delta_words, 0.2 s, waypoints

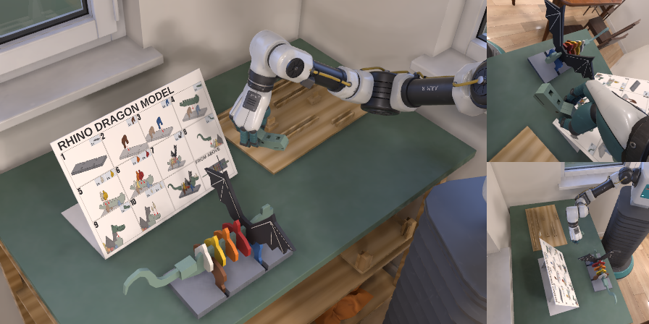R 63 952 1069, 9 95 28, -48 29 -83, 19, tips 15 27 124, 24 61 126, 7 61 126, -10 43 56, -22 42 51. Base. Camera 1152, 2 70 72, 100 -3 0

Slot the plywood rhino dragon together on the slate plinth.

R left 1 up 4 near 27 tipnear 4 ccw 11 tipleft 3 close 15t501517495i498491497m499492496r500500500l501499501 B500500500
